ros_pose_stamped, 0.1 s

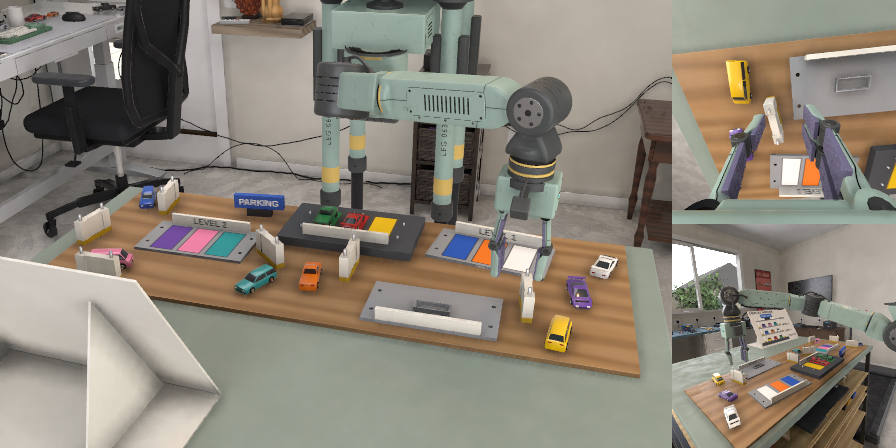R 728 344 100, -2 -1 -100, -10 -99 1, 48. Base. Camera 1725 356 646, -86 -26 -45, -28 96 -1
pose: {position: {x: 0.7281, y: 0.3436, z: 0.0997}, orientation: {x: 0.999, y: -0.051, z: -0.008, w: 0.006}}
gripper: {position: 0.0480}
base: {forward: 0.0000, left: 0.0000, turn_left: 0.000}

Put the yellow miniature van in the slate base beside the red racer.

pose: {position: {x: 0.7588, y: 0.3903, z: 0.0987}, orientation: {x: 0.998, y: -0.059, z: 0.001, w: 0.002}}
base: {forward: -0.0001, left: -0.0001, turn_left: 0.000}
